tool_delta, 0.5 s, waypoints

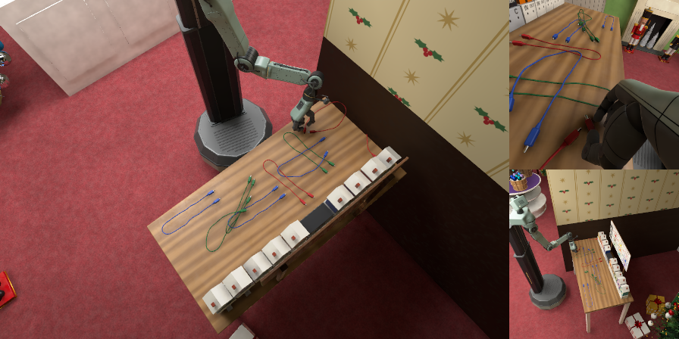R 204 1464 833, 30 93 -21, -88 18 -44, 7, tips 22 37 127, 24 74 129, 8 52 88, -13 48 78. Base. Camera 1485, -4 92 38, 100 4 0

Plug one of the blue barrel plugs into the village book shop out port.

R464483457510476450503t500499501i499502501m499501502r500500502
